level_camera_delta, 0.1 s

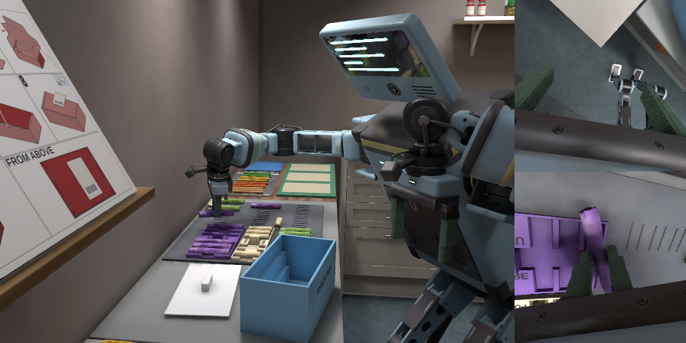R -129 445 1506, -7 96 27, -23 -28 93, 20. L 271 289 791, -1 100 0, -36 0 93, 110. Base. Camera 519, 0 21 98, 100 0 0

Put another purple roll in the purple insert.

R518506471500535500499 L500500500
